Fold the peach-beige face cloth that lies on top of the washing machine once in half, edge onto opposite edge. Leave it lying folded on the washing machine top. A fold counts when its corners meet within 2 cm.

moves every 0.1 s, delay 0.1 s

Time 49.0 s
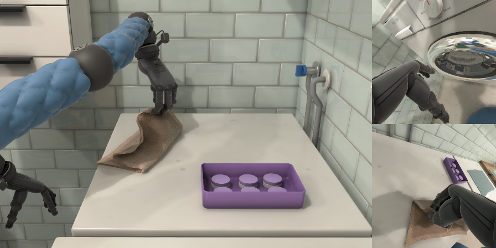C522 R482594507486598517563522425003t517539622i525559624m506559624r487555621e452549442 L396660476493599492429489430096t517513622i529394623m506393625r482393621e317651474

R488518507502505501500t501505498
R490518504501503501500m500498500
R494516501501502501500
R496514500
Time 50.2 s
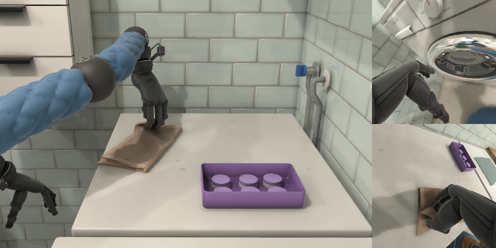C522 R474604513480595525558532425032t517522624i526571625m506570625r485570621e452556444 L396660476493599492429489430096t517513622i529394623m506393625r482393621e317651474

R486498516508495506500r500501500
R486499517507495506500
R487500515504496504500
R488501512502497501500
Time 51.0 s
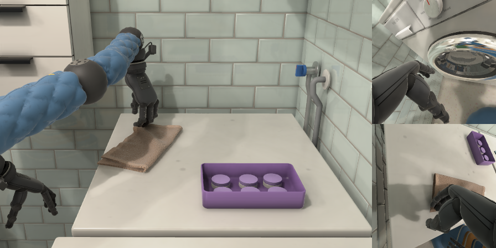C522 R466606524469589533562545435031t517523624i526571625m506570624r485571621e447558449 L396660476493599492429489430096t517513622i529394623m506393625r482393621e317651474

hold
hold
R499490498500499500500t500499500i500501500m500503500r500501500
R498479497500498500500t500498500i500503500m500505500r500503500e494488500
R496472492500496500500t500497500i500504500m500505500
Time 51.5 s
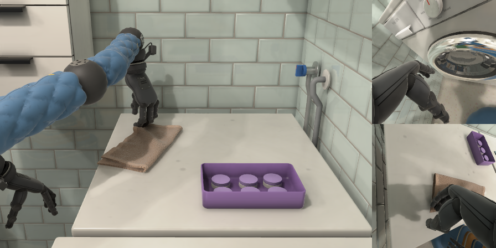C522 R466605524469589532562545436031t517523624i526571625m506570624r485571621e446558449 L396660476493599492429489430096t517513622i529394623m506393625r482393621e317651474

R493470486500494499500m500502500
R490473477499492498500t500496500i500503500m500502500r500503500
R487476470498490498500t500497500
R485478465497488497500t500496500i500503500m500504500r500504500e522481469
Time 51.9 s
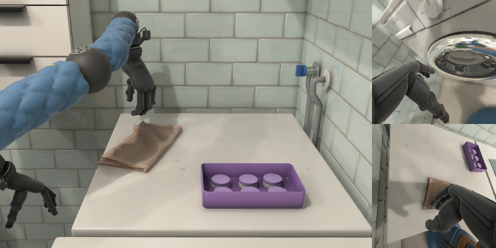C522 R464594518468590529568543441039t517520624i526575625m506575624r485574621e451550442 L396660476493599492429489430096t517513622i529394623m506393625r482393621e317651474

R483481463497487497500t500498500m500502500r500502500e518476467
R481483460497487497500t500496500i500504500m500504500r500504500e513470466 Le501500502
R481484459497488496500t500498500i500502500m500502500r500502500e507466465
R480484457497488496500t500494500i501506500m500506500r499506500e505470466
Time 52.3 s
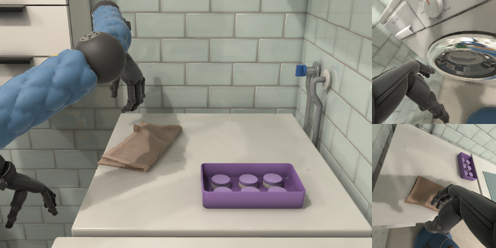C522 R457586503468593520580538453046t516516624i526578625m506578624r485578621e460540428 L396660476493599492429489430096t517513622i529394623m506393625r482393621e317651474

R480484456497488496500t500498500i500502500m500502500r500502500e502472466
R480485457498489496500t500493500i501507500m500506500r499507500e501477468
R480486458498490496500t500498500i500502500m500502500r500502500e503485470
R481488460498490497500t500493500i501507500m500507500r499507500e503489472
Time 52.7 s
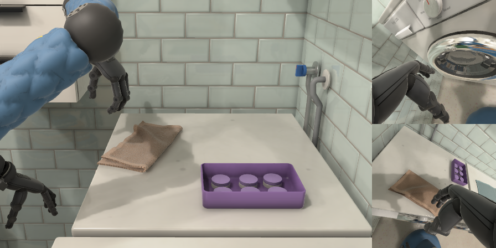C522 R449580484472595512589530467055t516511624i527582625m506582624r484583621e461527412 L396660476493599492429489430096t517513622i529394623m506393625r482393621e317651474

R482490462498491497500t500498500i500501500m500502500r500501500e502492476
R485492469498494497500t500493500i501506500m500506500r499506500
R489495478499496498500
R494497489499498499500
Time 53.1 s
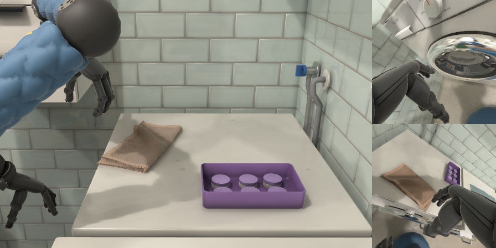C522 R441576467476597506594525478065t516506624i527587625m506588624r484588621e462523400 L396660476493599492429489430096t517513622i529394623m506393625r482393621e317651474

hold
hold
hold
hold
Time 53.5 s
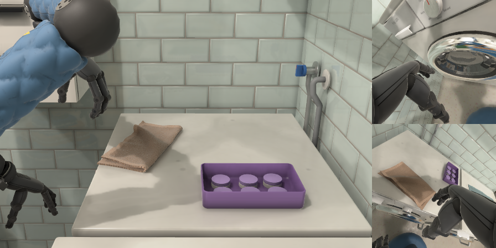C522 R440576465477597505595524479073t516502624i528591625m506591624r483591621e463522398 L396660476493599492429489430096t517513622i529394623m506393625r482393621e317651474

R498499500
hold
hold
R499498500
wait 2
R504506502500493496500t501504500i500496500m500496500r500496500
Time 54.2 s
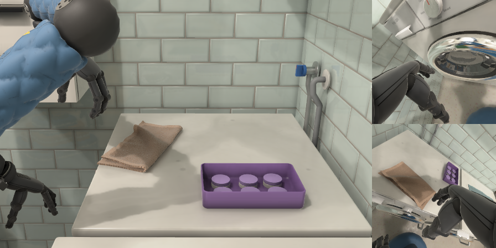C522 R440575465476597505595524479073t516502624i528591625m506591624r483591621e462522399 L396660476493599492429489430096t517513622i529394623m506393625r482393621e317651474

R509513504499487492500i500495500m500495500
R511517505499485490500t500504500i500495500m500495500r500496500
R511518506500485490500t500506500i499493500m500495500r501494500
R511521505500485491500t500510500i500495500m500495500r500495500
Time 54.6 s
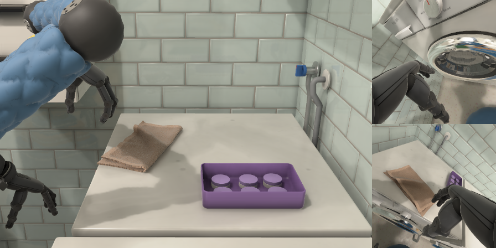C522 R445582467487599500599513497064t517506624i527586625m506586624r484587621e464524400 L396660476493599492429489430096t517513622i529394623m506393625r482393621e317651474

R511525504501485491500t500511500i499493500m500493500r501494500
R511530504501486491500t500509500m500495500r500495500e507512502
R509533503501488492500t500503500i500495500m500495500r500495500e506512504
R505534502501492495500t500502500i500495500m500495500r500495500
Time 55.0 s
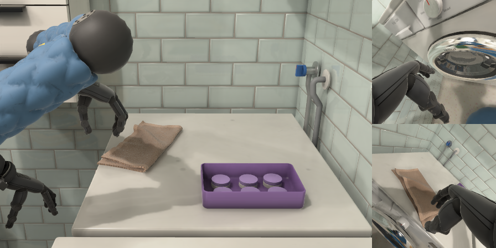C522 R450594469500600499598500518045t517517624i526579625m506579625r484580621e467529400 L396660476493599492429489430096t517513622i529394623m506393625r482393621e317651474

R502532501501496497500t500498500i500499500m500498500r500495500
R500525500t500504500i500498500
R499517500t500501500i500498500m500498500
R499509499t500502500m500499500
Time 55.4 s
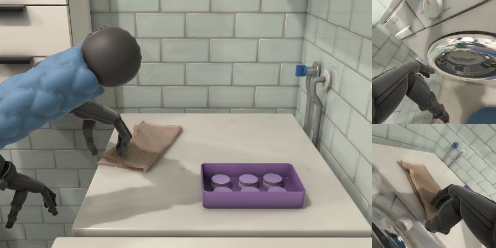C522 R452607469504600500597496524041t517518624i526576625m506576624r485575621e469535403 L396660476493599492429489430096t517513622i529394623m506393625r482393621e317651474

Rt500506499i500495500m500497500r501494500
R500499500t500503500i500497500m500496500r500497500
R501499500t500504500m500499500r500495500
R502499500t500507499i500496499m500498500r500496500
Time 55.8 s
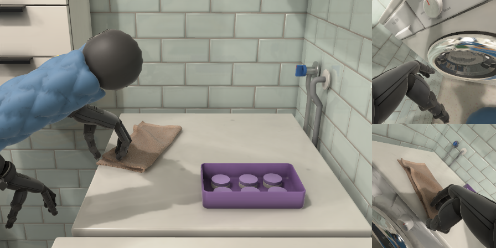C522 R452609469504600501597496524033t517522624i526572625m506573624r485571621e470537404 L396660476493599492429489430096t517513622i529394623m506393625r482393621e317651474

R502499500t501510498i500494499m500497499r500496500
R502499501t501509498i500494499m500496499r500497500
R502498501500500502500t501506499r500497500
R502498500500500503500t500504499i500496499m500498500r500497500
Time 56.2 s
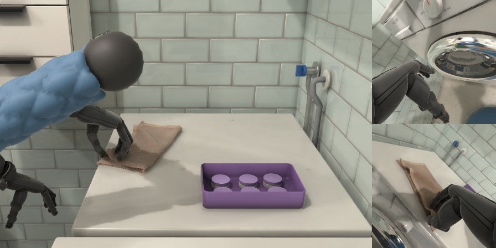C522 R453609470504600500597496524020t518532622i525566624m506569623r486566621e470537403 L396660476493599492429489430096t517513622i529394623m506393625r482393621e317651474

R503498500499500503500m500498501
R502498501t500503500i500497500r500498500
R502499501t500502500m500498500r500498500
R502499500t500502500i500498500m500498500r500498500
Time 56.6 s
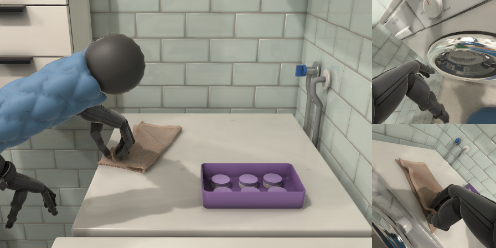C522 R455608470500600499597500524013t518535621i525563623m506567624r486564621e471538401 L396660476493599492429489430096t517513622i529394623m506393625r482393621e317651474

R502499500t500503500i500497500m500497500r500497500
R501499500
R501499500t500503500i500498500m500498500r500498500
R501499500t500503500i500497500m500498500r500498500
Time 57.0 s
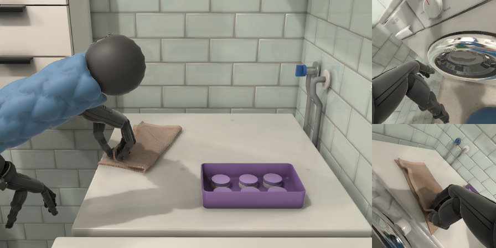C522 R456608470501600499597500524008t518538622i525560623m506563624r486560621e471538401 L396660476493599492429489430096t517513622i529394623m506393625r482393621e317651474

R501499500t500503499m500498500r500498500
Rt500503499i500497500m500498500r500497500
Rt500504499i500497499m500498500
R499499500r500498500
Ri500497499
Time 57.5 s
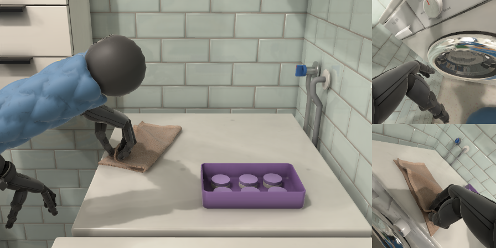C522 R456608470501600500597500524004t517539622i525558624m506560624r487557621e471538401 L396660476493599492429489430096t517513622i529394623m506393625r482393621e317651474

Rm500499500r500499500
Rt500504499i500496499r500499500
R499498500500499501500m500498500
R499494498499497505500r500499500
R498490495498495508500
R498491493497493510500t501505499r500499500
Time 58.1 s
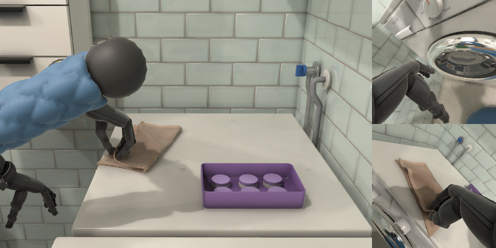C522 R456607470496600498596505527003t517539622i525558624m506559624r487555621e472538399 L396660476493599492429489430096t517513622i529394623m506393625r482393621e317651474

R498495494497492511500i500495499e504503482
R499499494496493511500
R499500495496493510500m500499499r500499500
R499498497497496507500t500502499i500498499m500501500r500502500
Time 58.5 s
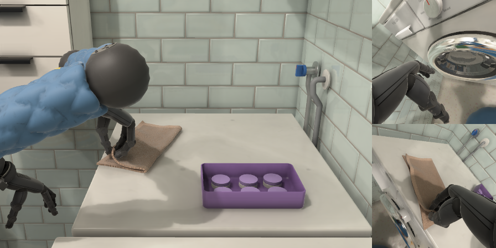C522 R455606467480598492591522536003t517539622i524558624m506559624r487555621e473539391 L396660476493599492429489430096t517513622i529394623m506393625r482393621e317651474

R500495499t500497500i500501500m500502500r500505500
R501495500500500500500t499488501i501509501m500508501r499512500
R500495501500500500500t499483501i501513501m500512501r499509499
R495495499498500505500t500486501i501512500m500510500r499510500
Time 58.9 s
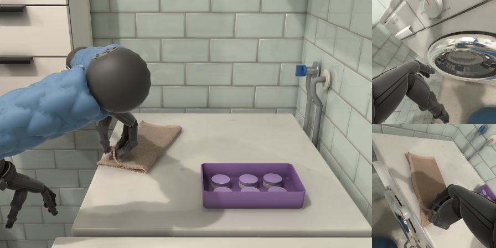C522 R456605467476597489589526538014t517533623i525563625m506563624r486562621e474541389 L396660476493599492429489430096t517513622i529394623m506393625r482393621e317651474

R489496496496500509500t500493500i501506500m500505500r499507500
R485498493496500509500i500501500
R483499492497500507500
R483499493498500504500
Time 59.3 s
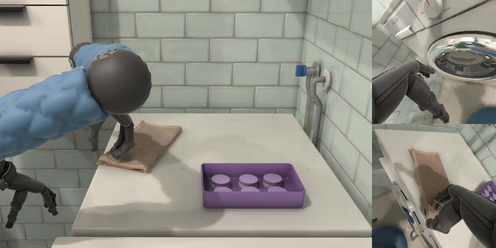C522 R451604465465593485585538536032t517523623i526571625m506571624r485571621e474541389 L396660476493599492429489430096t517513622i529394623m506393625r482393621e317651474

R486501494499500502500
R491505496
R496508499
R499506500
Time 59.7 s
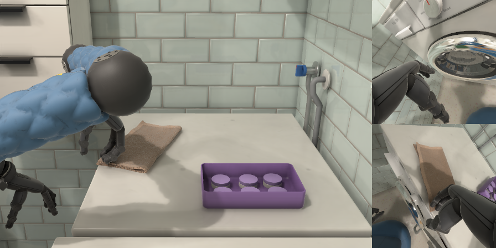C522 R446605462463591484584541536032t517523623i526570625m506571625r485571621e474542389 L396660476493599492429489430096t517513622i529394623m506393625r482393621e317651474

hold
Ri500501500
hold
R498498500
R499488501500501500500i500502500e497493501
R500479504500503500500e495488503
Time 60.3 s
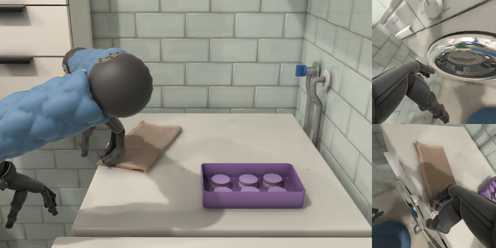C522 R446606463463591484584540536031t517522623i526570625m506570624r485571621e475542389 L396660476493599492429489430096t517513622i529394623m506393625r482393621e317651474

R504478514500506500500i500501500
R508483525500510500500
R511490535500513500500i500499500
R513492541500514500500
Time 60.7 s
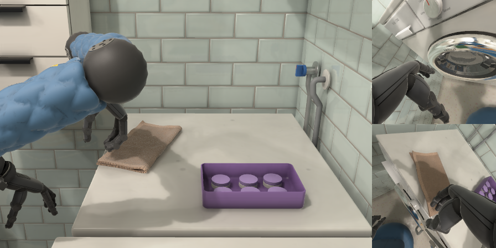C522 R448599469461591487587541528032t517522623i526571625m506571624r485571621e473538394 L396660476493599492429489430096t517513622i529394623m506393625r482393621e317651474

R514494544500515499500
R515496546500516499500e486500542
R517498546501517500500e484503544
R519500545501517500500e483507543
